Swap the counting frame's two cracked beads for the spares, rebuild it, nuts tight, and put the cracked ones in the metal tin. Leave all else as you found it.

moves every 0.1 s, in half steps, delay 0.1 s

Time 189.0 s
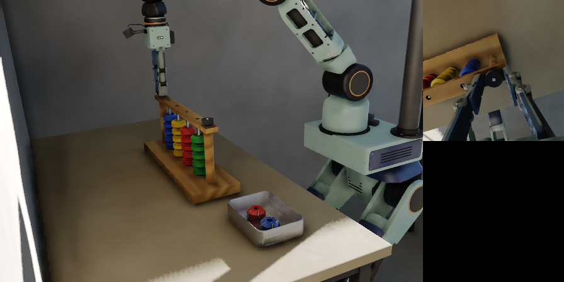C520 R454568564500600500466500594038e536496533

R500500500500422500500e505494509
R500498502500402500500
R500500500500396498500
R500500500500392498500
R500500500500388500500
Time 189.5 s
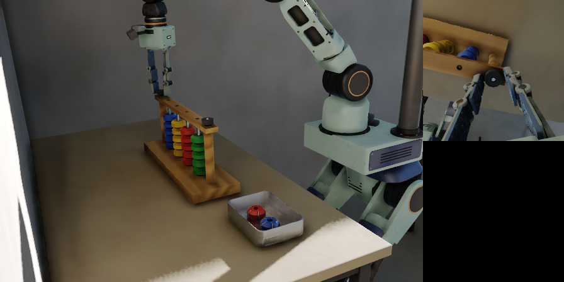C520 R454568564500600500414500551038e537495536

R500500500500388500500
R500500500502390500500
R500500500502390500500
R500500500500390498500
R500500500500390498500
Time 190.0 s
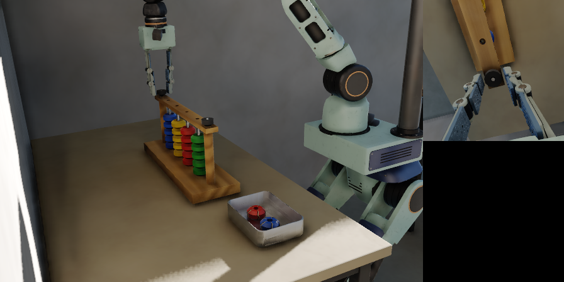C520 R454568564500600501418500442038e539492543

R500502500500390500500
R500500500500390500500
R500500502500390500500
R500500500502390500500
R500500500502390500500
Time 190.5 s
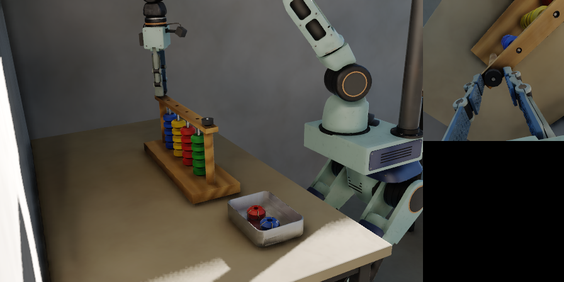C520 R454568564500600500508500400038e541491549

R500500500500390498500
R500500500500390498500
R500500500500390500500
R500500500500390500500
R500500500500388500500
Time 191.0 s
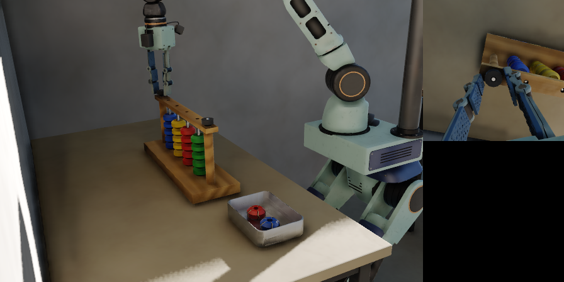C520 R454568564500600500585500448038e541491553

R500500500502390500500
R500500500502390500500
R500500500500392500500
R500500500500398500500
R500500500500410500500
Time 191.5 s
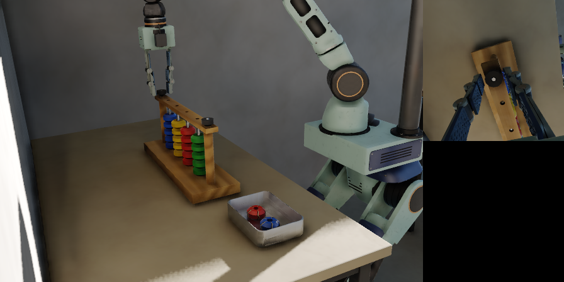C520 R454568564500600500588500548038e541491557

R500500500500444500500
hold
hold
hold
R500500500500500500482
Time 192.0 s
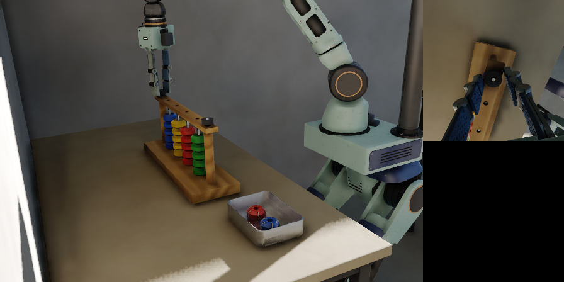C520 R454568564500600500560500580038e541491559

hold
hold
hold
hold
hold
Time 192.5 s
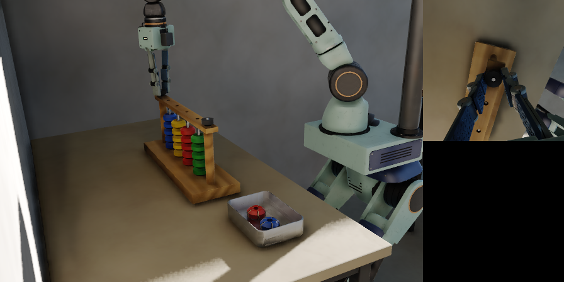C520 R454568564500600500559500580028e541491559

R500500500500522500490
R500500500500560500500
R500500500500588500500
R500500500500604500500
R500500500498610500500
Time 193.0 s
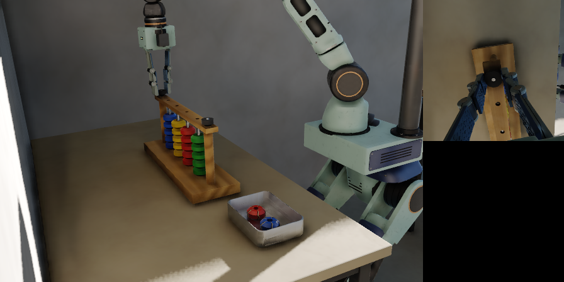C520 R454568564500600500590500543028e541491557

R500500500498610502500
R500500500500610502500e499498476
R500500500500610502500
R498500500500610502500
R498500500500612502500
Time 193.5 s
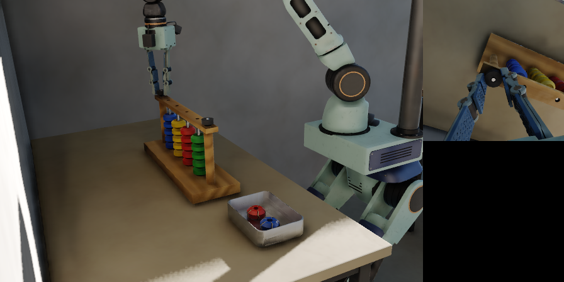C520 R454568564500600500583499444028e540491552

R498500500500610502500
R498500500500610502500
R498500500500610502500
R498500500500610502500
R498500500500610502500
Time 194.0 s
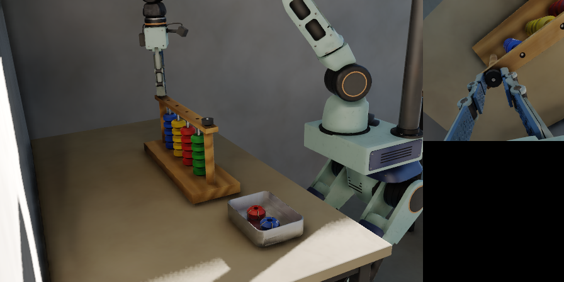C520 R454568564500600499493500400028e540492548

R498500500500612502500
R498500500500610502500
R498500500500610502500
R498500500500610502500
R498500500500610502500
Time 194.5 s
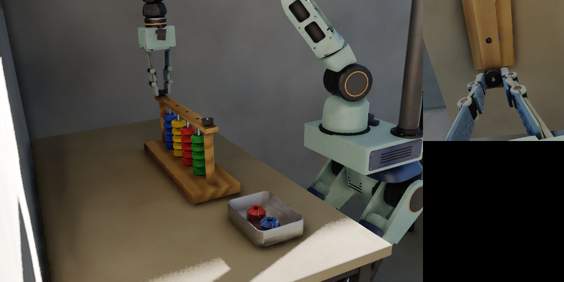C520 R454568564500600500406500466028e538493542

R498500500500610502500
R500500500500612502500
R500500500500610502500
R500500500500610502500e495508470
R500498500502606502500
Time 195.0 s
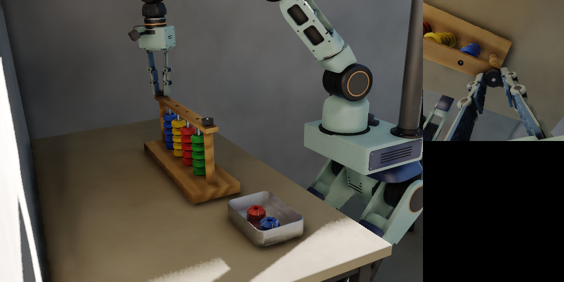C520 R454568564501600499423501564028e537495536

R500498500502600502500
R500498500502574502510
R500498500502534502500
hold
hold
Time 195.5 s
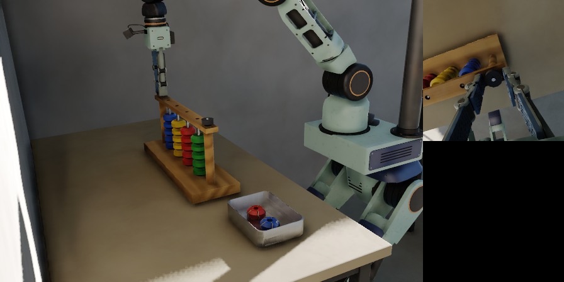C520 R454568564500600500467500594038e536496532

R500502500500478500500
R500500500500442500500
R500500500500412500500
R500500500502396500500
R500500502502392498500
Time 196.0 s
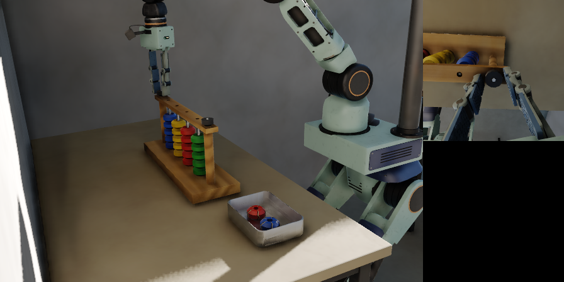C520 R454568564500600500420500560038e537495536

R500500500500388498500
R500500500500390500500
R500500500500392500500
R500500500500390500500
R500502500500390498500
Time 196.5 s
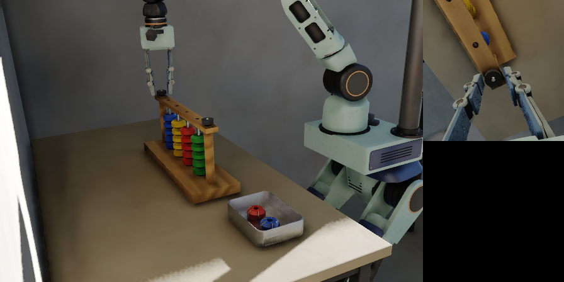C520 R454568564499600500408500460038e539492542

R500500500502390498500
R500500500502392500500
R500500500500390500500
R500500502500388500500
R500500500500390500500
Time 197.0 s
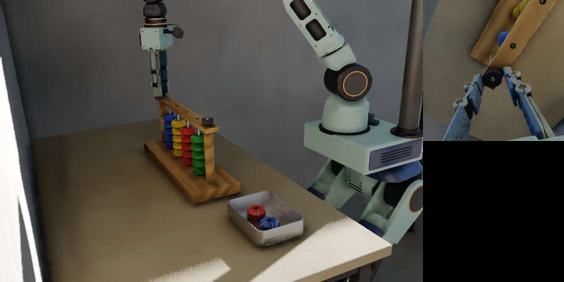C520 R454568564500600500488500401038e540491547

R500500500500390498500
R500500500502390498500
R500500500500390500500
R500500500500392500500
R500500502500392500500
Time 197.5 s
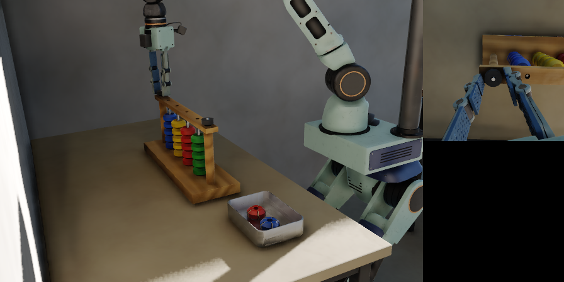C520 R454568564500600500573500432038e541491551

R500500500500390500500
R500500500502390500500
R500500498502390500500
R500500500500390500500
R500500502500394500500
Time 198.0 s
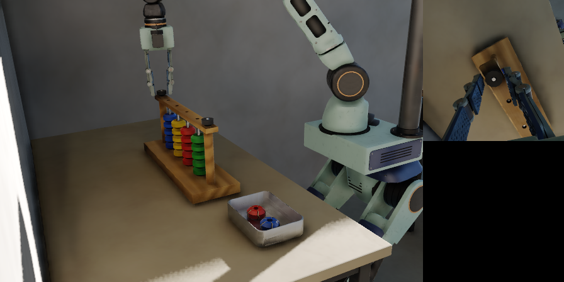C520 R454568564500600500592500538038e541491557

R500500500500400500500
R500500498500424500500
R500500500500466500500
hold
R500500500500500500500
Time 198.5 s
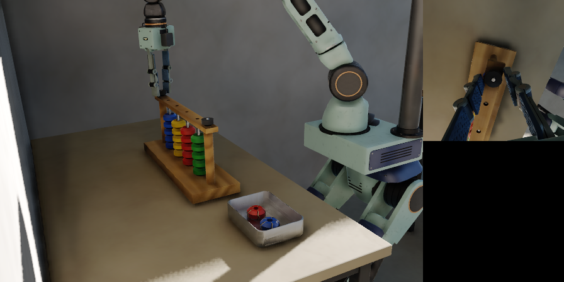C520 R454568564500600500560500580038e541491559

R500500500
hold
R500500500500500500482
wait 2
R500500500
hold
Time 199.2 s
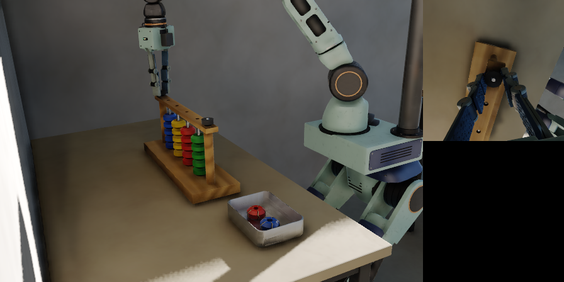C520 R454568564500600500559500580028e541491559

hold
R500500500500522500500
R500500500500560500500
R500500500500590500500
R500500500500602500500
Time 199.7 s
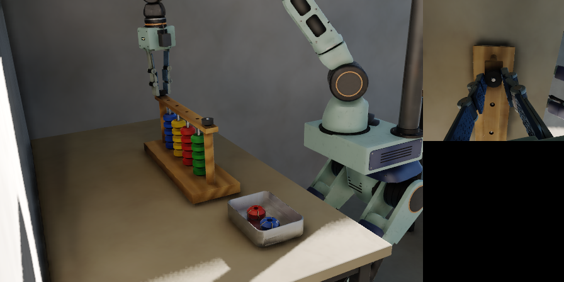C520 R454568564500600500586500551028e541491557

R500500500498608500500e497500476
R500500500498610500500
R500500500500610502500
R500500500500612502500
R498500500500612502500
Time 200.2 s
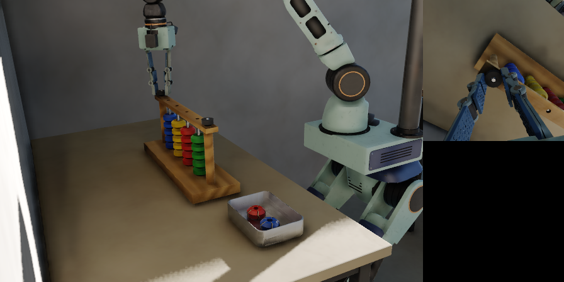C520 R454568564500600500588499452028e540491552

R498500500500610502500
R498500500500610502500
R498500500500610502500
R498500500500610502500
R498500500500610502500
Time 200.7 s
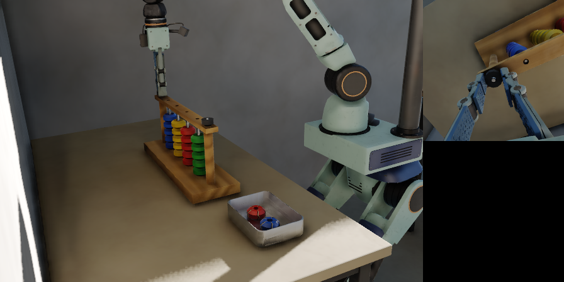C520 R454568564500600500503500400028e540492547

R498500500500610502500
R498500500500612502500
R498498500500612502500
R498498500500610502500
R498498500500610502500
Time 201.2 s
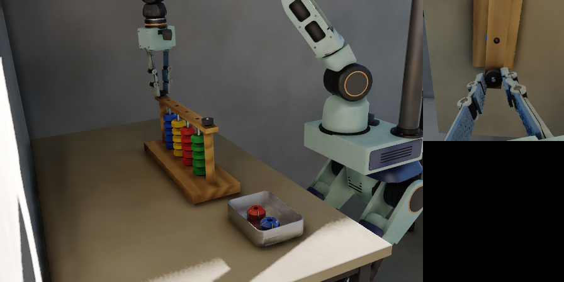C520 R454568564500600500415500447028e539493542

R498498500500610502500
R498498500500610502500
R500498500500610502500
R500498500500610502500
R500498500500610502500
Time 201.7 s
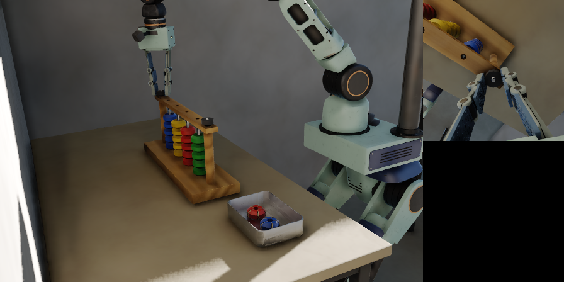C520 R454569564501600500411501546028e537495537

R500498500500608502500
R500498500500600502500
R500498500502574502510
R500498500502534502500
hold
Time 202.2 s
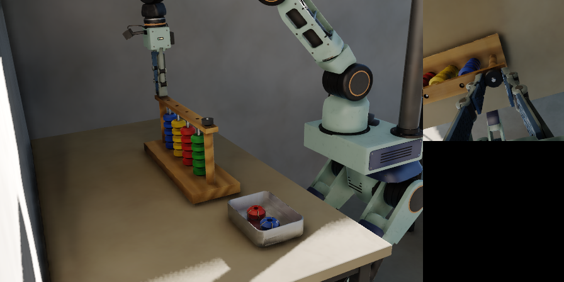C520 R454568564501600500467500594038e536496533

hold
R500500500500482500500
R500500500500448500500
R500500500500420500500e505494509
R500500500500402500500
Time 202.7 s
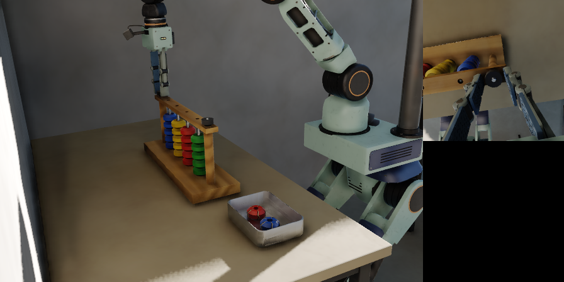C520 R454568564500600500437500577038e537495535

R500502500502392500500
R500500502502390500500
R500500500500390498500
R500500500500390498500
R500500500500392500500
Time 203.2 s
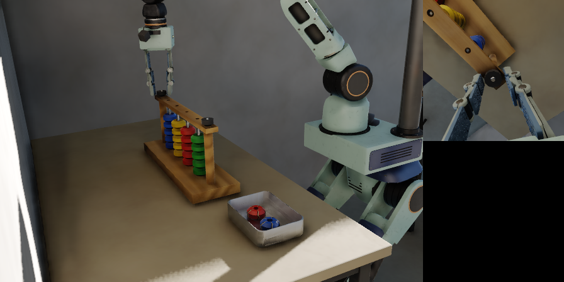C520 R454568564500600500401500485038e538493540

R502500500500392500500
R500500500502390498500
R498500500502390500500
R500500500500390500500
R502500500500392498500
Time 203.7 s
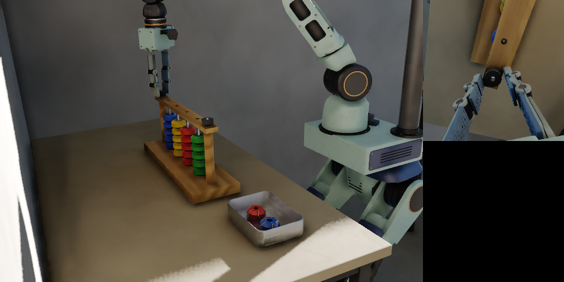C520 R454568564499600500453500412038e540492545

R500500500500390498500
R498500500500390500500
R500500500500390500500
R500500500502390500500
R500500500502392500500
